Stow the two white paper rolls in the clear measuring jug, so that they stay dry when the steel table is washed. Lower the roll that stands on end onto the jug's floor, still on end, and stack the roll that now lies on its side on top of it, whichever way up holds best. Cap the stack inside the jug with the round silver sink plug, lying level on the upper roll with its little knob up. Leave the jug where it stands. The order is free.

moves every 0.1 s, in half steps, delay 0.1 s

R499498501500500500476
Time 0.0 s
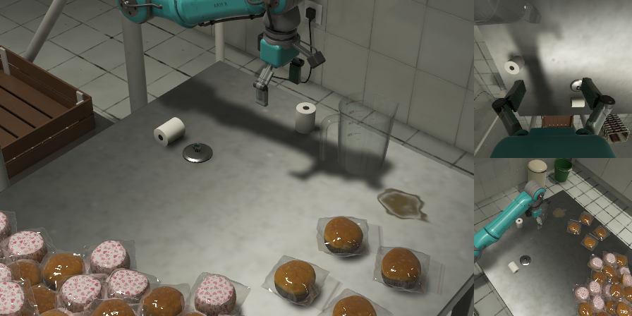C539 R522725590500600500435500424096

R503504508497498497500
R512512522495496493500
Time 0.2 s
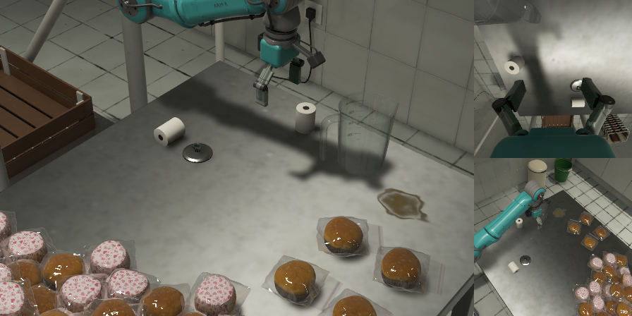C539 R522726590500600500435500424096

R521524539492492488500
R529534554488488481500
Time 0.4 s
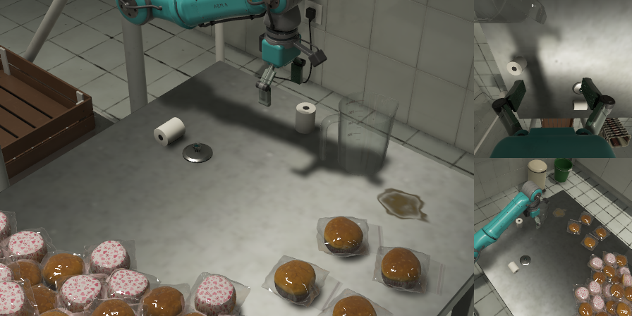C539 R524728593504600498437500422095

R535542565485486478500
R538544568485484478500
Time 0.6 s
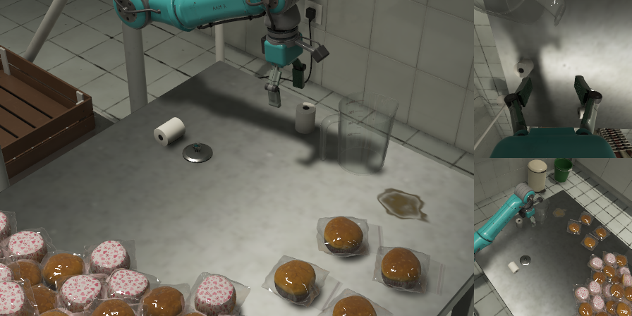C539 R528732600511599493441501419072

R537542566485484478500
R534538564485486478500
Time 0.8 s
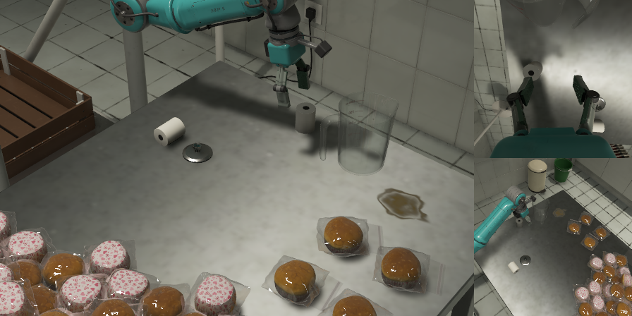C539 R532738607520597488447501415072

R526532554489490482500
R517522537494492486500
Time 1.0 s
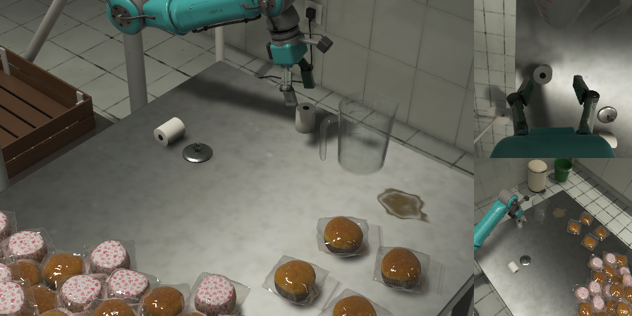C539 R536742614528595484451500413072

R509510519495496490500
R503502508
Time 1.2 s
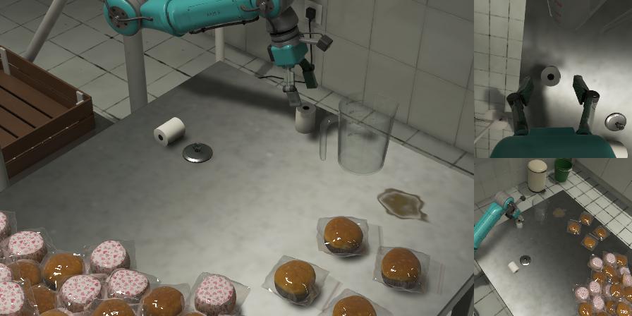C539 R538744617532593483453500412072

hold
hold
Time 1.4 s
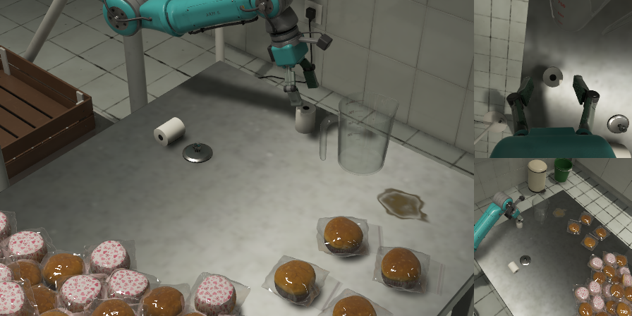C539 R538745618533593482453500412072

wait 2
R497496500
hold
R497496500500498500500
R497496500
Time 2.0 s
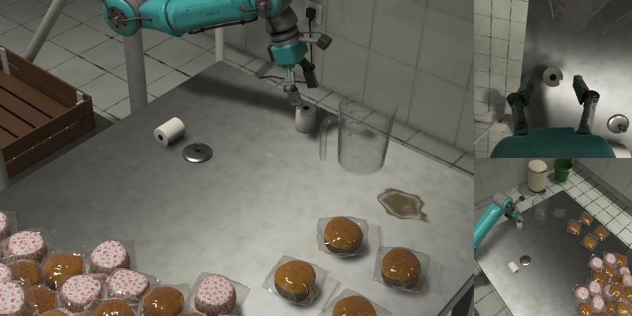C539 R538744618533593482453500412072

hold
hold
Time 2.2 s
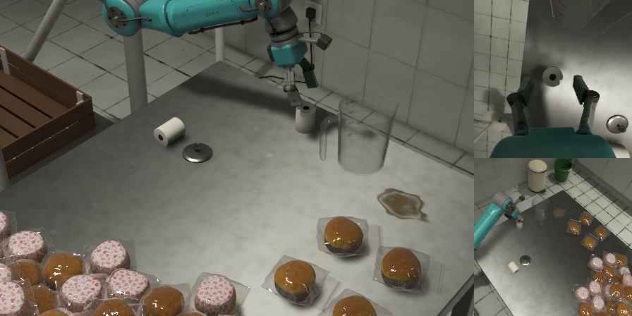C539 R538744618533593483454500411072

R506510497
R513524495
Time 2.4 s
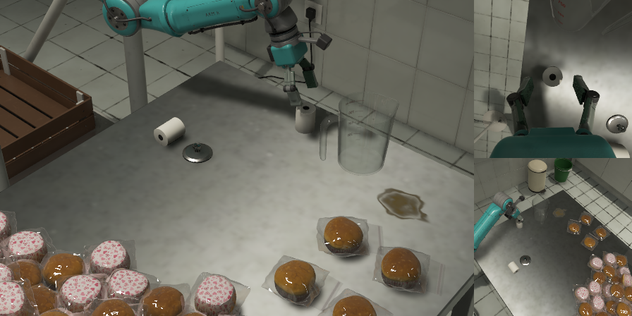C539 R538744618534593483454500411072

R508530497
R503526500
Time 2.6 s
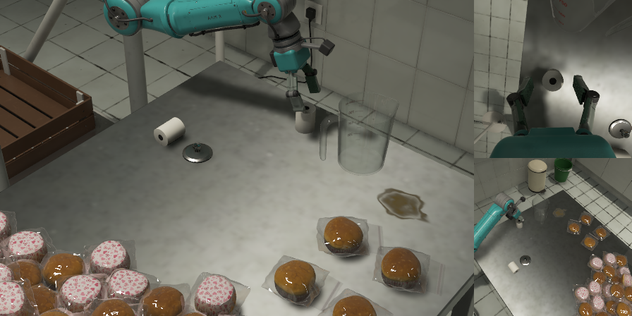C539 R540748617533593483454500411072

R499514501
R499502501
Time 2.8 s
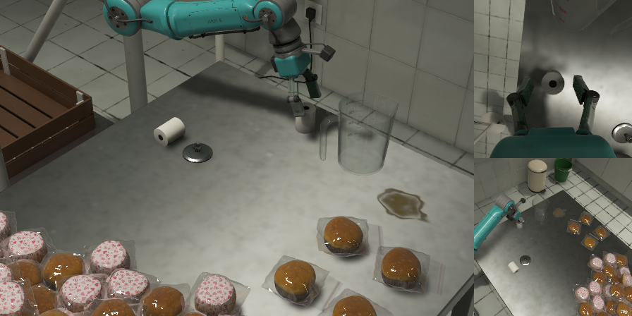C539 R540751617533593483454500411072

hold
R497498500500500500460
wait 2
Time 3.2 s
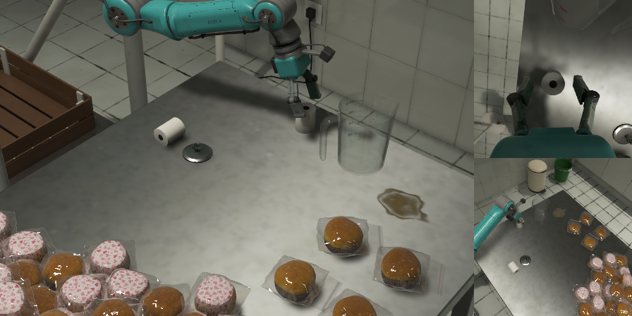C539 R540751617533593483454500411072

hold
hold
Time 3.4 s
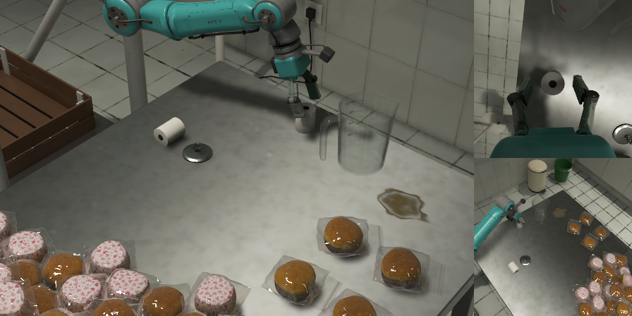C539 R540751617533593483454500411067

hold
hold
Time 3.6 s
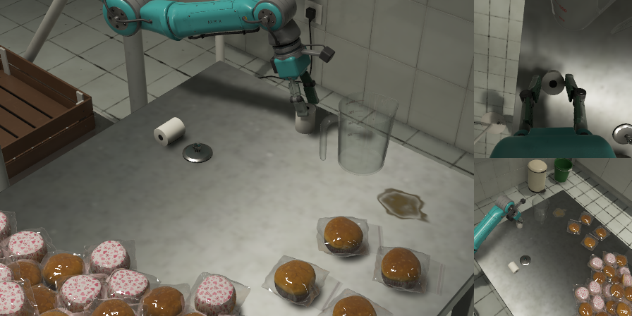C539 R540751617533593483454500411044

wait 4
R499496501
R500496503
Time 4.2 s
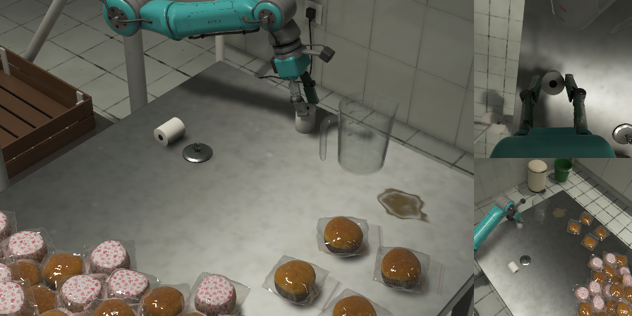C539 R540751617533593483454500411044

hold
hold
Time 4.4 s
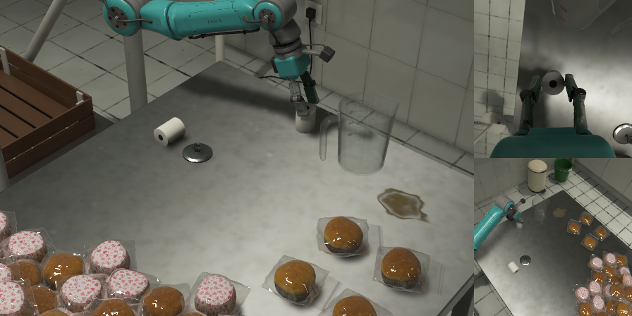C539 R540751617533593483454500411044

hold
R500474500
R503448497500502500500
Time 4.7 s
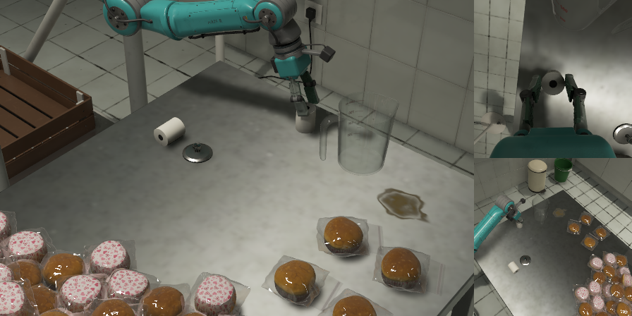C539 R540751617533593483454500411044

R509422490500502503500
R519404482502502504500
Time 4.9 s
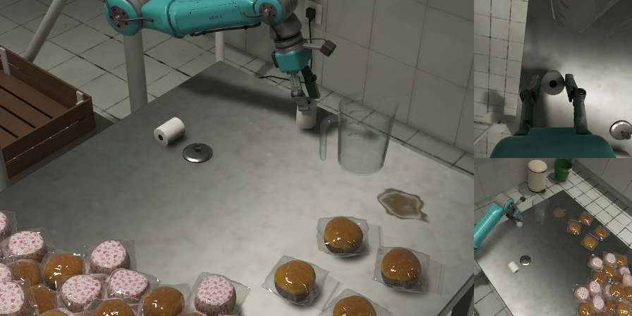C539 R540746617533593482453500412044

R529398475503502503500
R533400470503502503500
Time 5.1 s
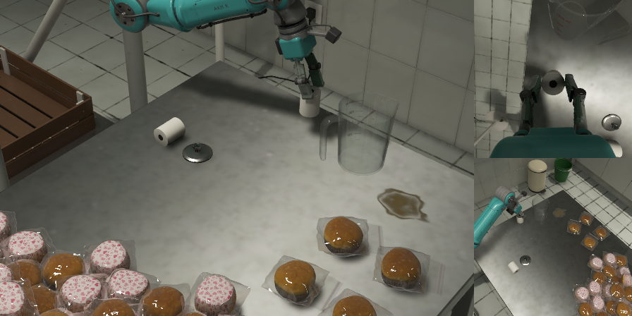C539 R542736615532593483452500412044

R537402466501504501500
R542408460
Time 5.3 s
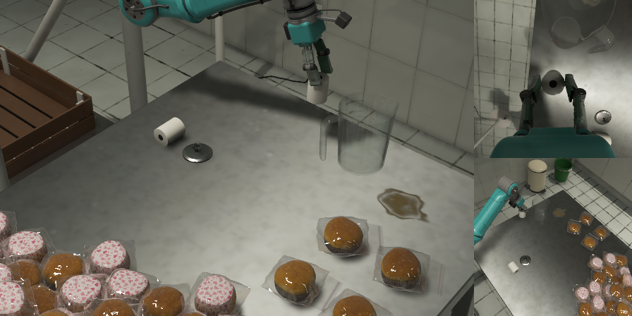C539 R546725611531594483452500412044

R550426446500502500500
R557448432499504499500
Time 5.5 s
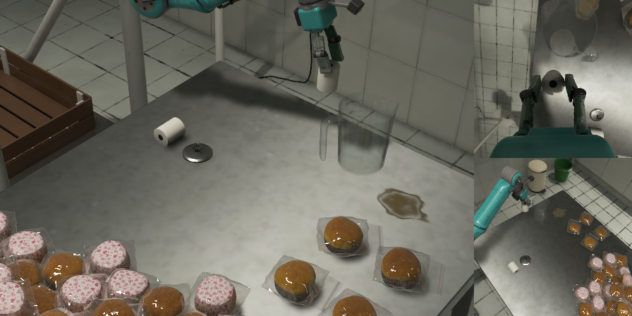C539 R551715607530594483451500413044

R561478425497504497500
R556502427497502494500
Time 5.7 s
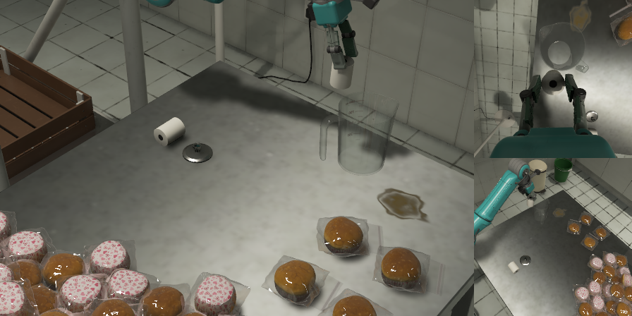C539 R558709599530594483449500414044

R541510443497502494500
R525508464496502496500
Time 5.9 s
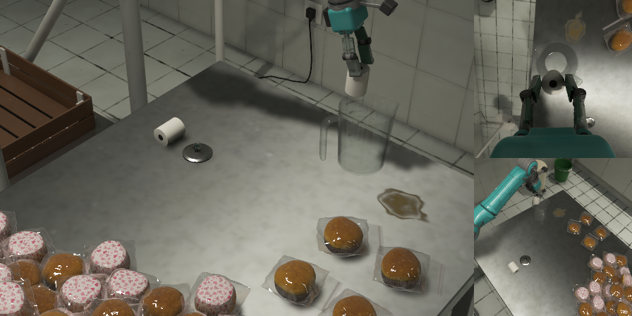C539 R565710591530594482449500414044

R513504482
hold
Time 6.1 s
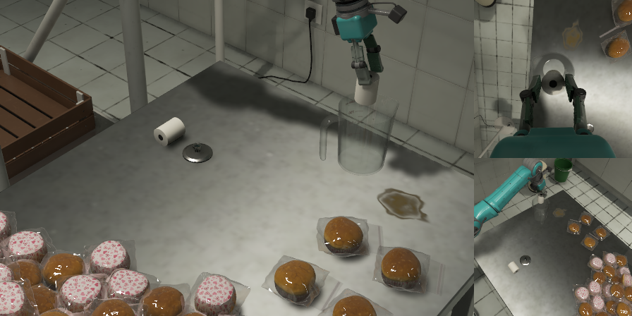C539 R568711587531593481448500415044

hold
hold
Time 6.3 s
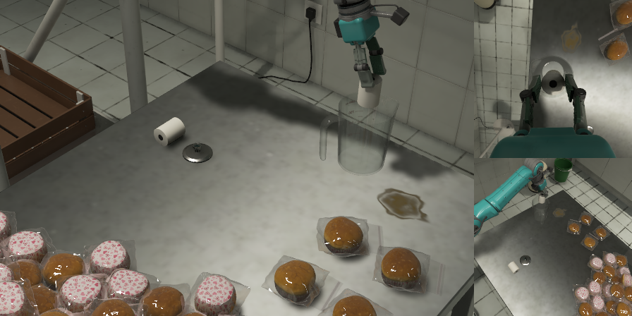C539 R569711586532593480448500415044

hold
R500518503
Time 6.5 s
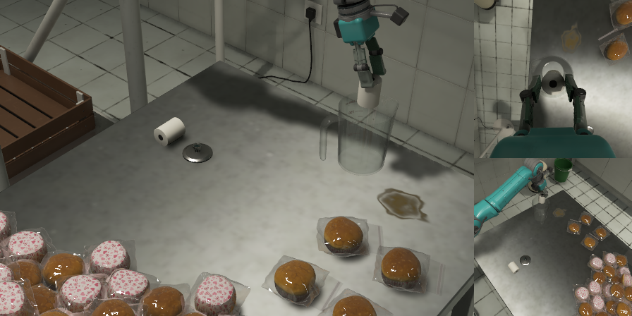C539 R569711586532593480448500415044

R502540504
R500554506
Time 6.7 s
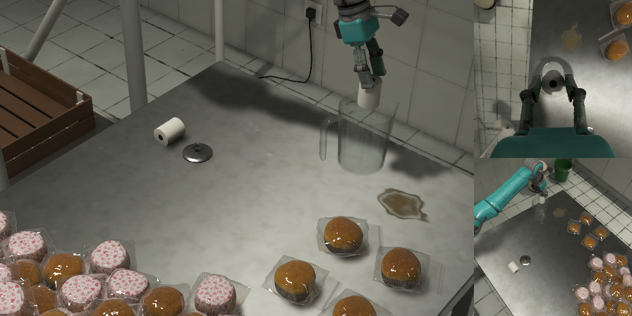C539 R569713586532593480448500415044

R499560504
R499564501
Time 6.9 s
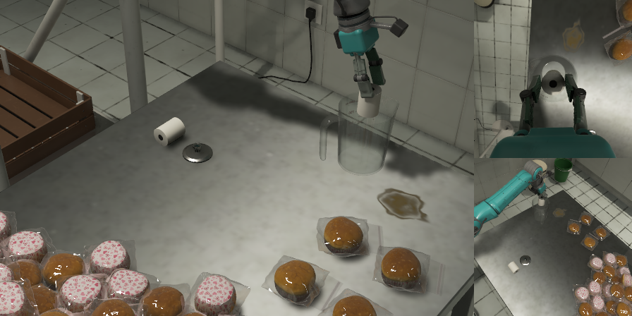C539 R569719586531593480448500415044

R497564500
R497562500
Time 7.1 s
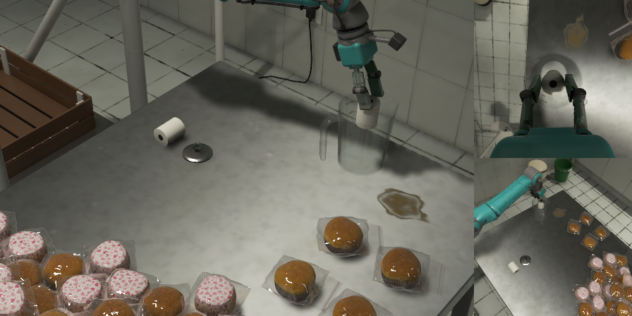C539 R569727587531593480448500415044

R497562500
R497558500
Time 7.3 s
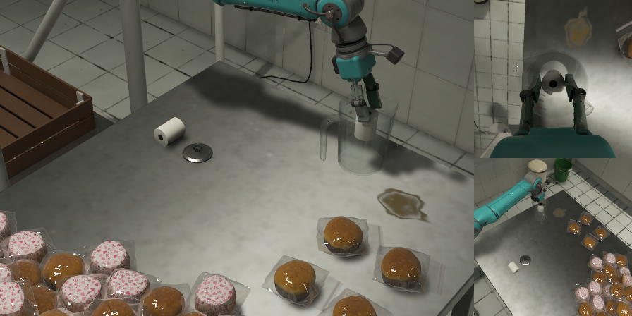C539 R569735586531593480448500415044

R496552502
R497536503
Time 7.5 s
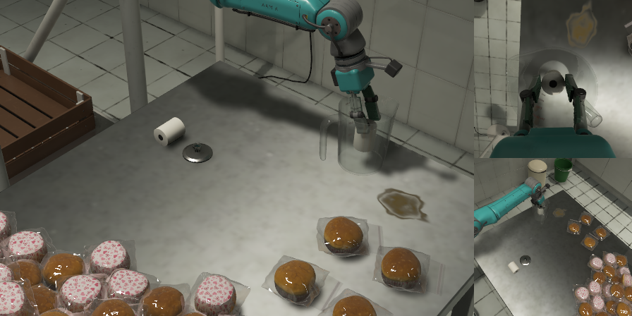C539 R569740586531593480448500415044

R499518501
R499508501
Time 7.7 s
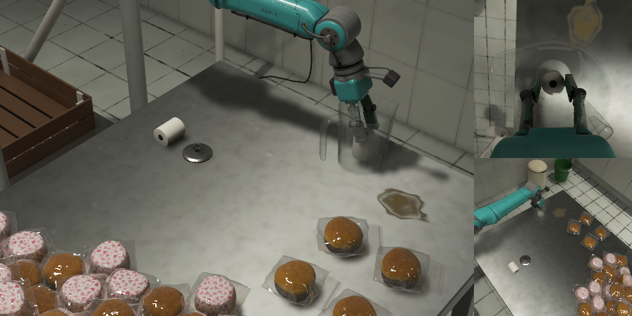C539 R569747586532593480448500415044

R496506502
R496500502
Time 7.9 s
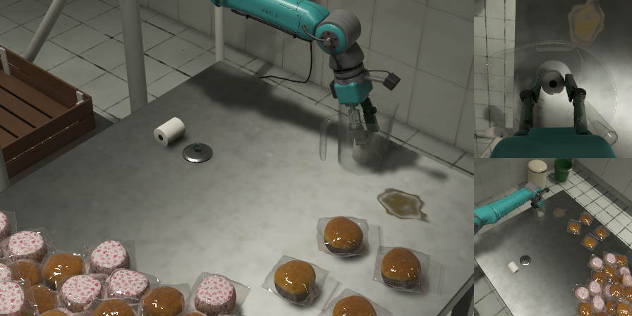C539 R569748586532593480448500415044

hold
hold
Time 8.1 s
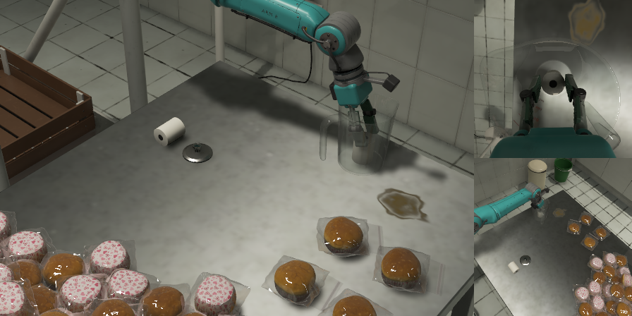C539 R569749586532593480448500415044

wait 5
R497496503500500500510
R497496503500500500508
hold
hold
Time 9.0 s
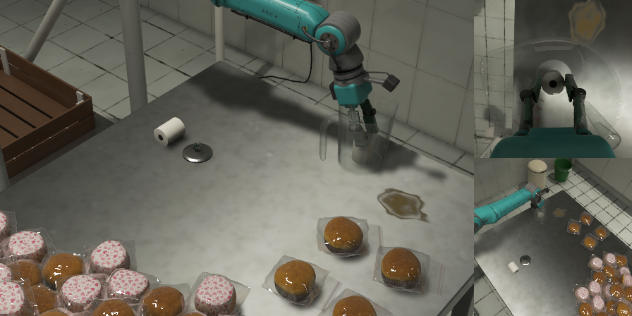C539 R569749587532593480448500415044

hold
hold
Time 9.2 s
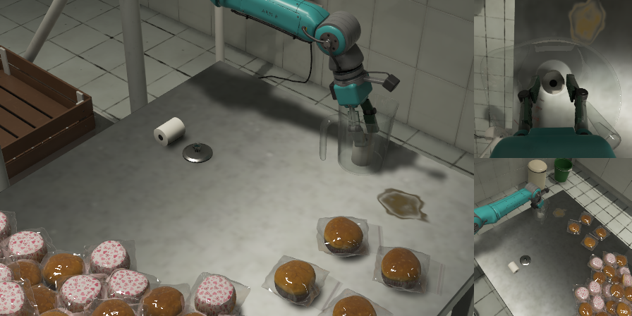C539 R569749587532593480448500415052

R497488500
R496470502
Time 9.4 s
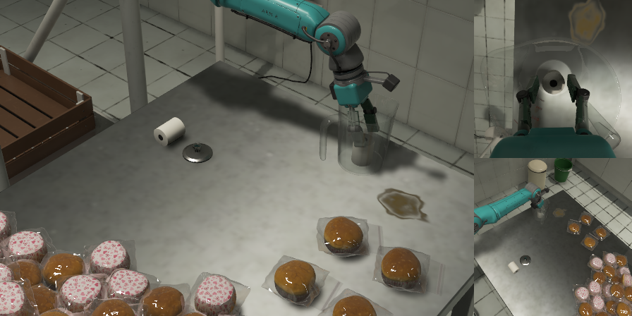C539 R569749587532593480448500415052

R496448502
R496426502
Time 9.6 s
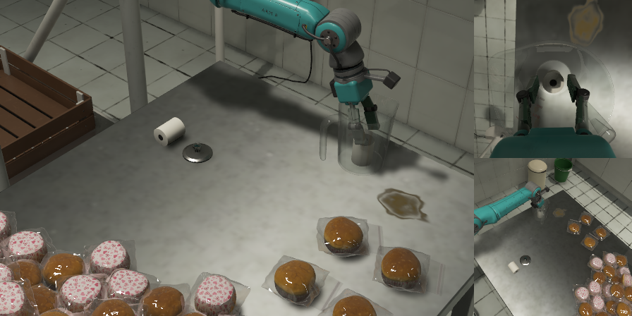C539 R569747586532593480448500415052

R497410500500498500500
R497412500500498503500
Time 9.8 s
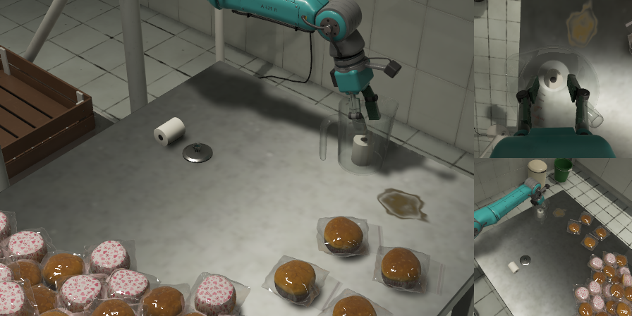C539 R569741587532593480448500415052

R492430503499494510500
R480454506495484520500
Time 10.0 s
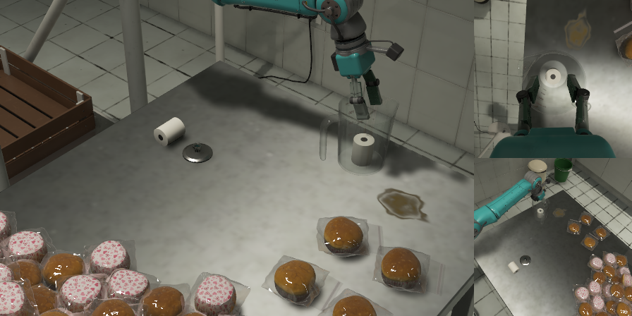C539 R569729586531593480449499414052

R468474508493480526520
R459484509493480529500
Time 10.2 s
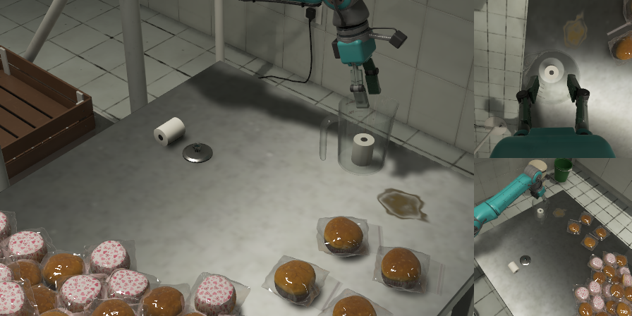C539 R567724587526595480454494411052

R452490511491480530500
R447492514491480530500
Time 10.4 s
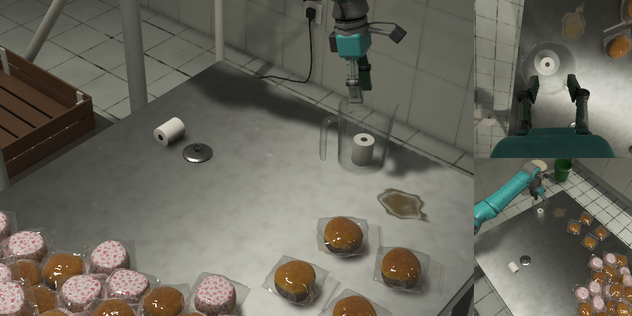C539 R564722588520596479460489409052

R441500514491480530500
R440504512491480530500
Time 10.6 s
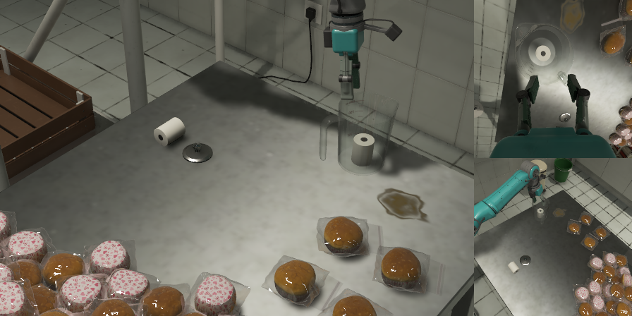C539 R557721589508597477471480406058

R438510514493480531500
R438514514493482531500
